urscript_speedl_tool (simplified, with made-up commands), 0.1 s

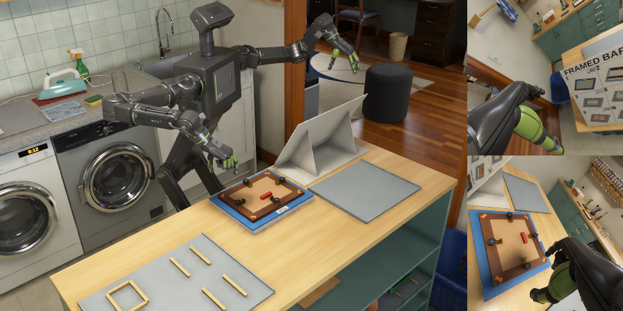R -86 871 1389, 0 100 0, 98 0 -20, 48, tips 15 4 124, 15 90 125, 6 44 74, -10 40 66, -22 39 59. L 444 730 1967, 0 100 0, -85 0 52, 96, tips 15 12 123, 21 -106 124, 4 -106 125, -13 -107 122, -28 -104 102. Base. Camera 1061, -3 50 86, 100 6 0

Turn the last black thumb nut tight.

right: speedl(in_tool([-0.004, 0.004, -0.006, 0.01, -0.01, -0.14]), a=5)
right: rq_move(128)
right: set_thumb([0.000, 0.000, 0.000])
right: set_index([0.000, 0.000, 0.000])
right: set_middle([0.000, 0.000, 0.000])
right: set_ring([0.000, 0.000, 0.000])
right: set_little([0.000, 0.000, 0.000])
left: speedl(in_tool([0.000, 0.000, 0.000, 0.00, 0.00, 0.00]), a=5)
left: rq_move(0)
left: set_thumb([0.000, 0.000, 0.000])
left: set_index([0.000, 0.000, 0.000])
left: set_middle([0.000, 0.000, 0.000])
left: set_ring([0.000, 0.000, 0.000])
left: set_little([0.000, 0.000, 0.000])
set_base([0.000, 0.000, 0.00])
